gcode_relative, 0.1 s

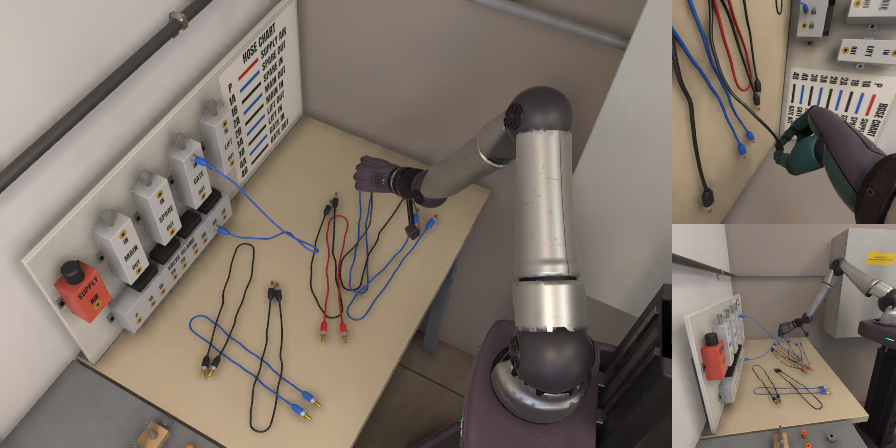R 441 -494 93, 18 -76 -62, 97 23 0, 2, tips 15 35 124, 16 58 126, 7 45 63, -10 43 56, -22 41 51. Base. Camera 245 507 1280, 16 -57 -80, -96 -27 0

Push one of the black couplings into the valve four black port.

G91 G1 X13.3 Y10.6 Z0.6 A0.1 B0.0 C3.9 S0.0
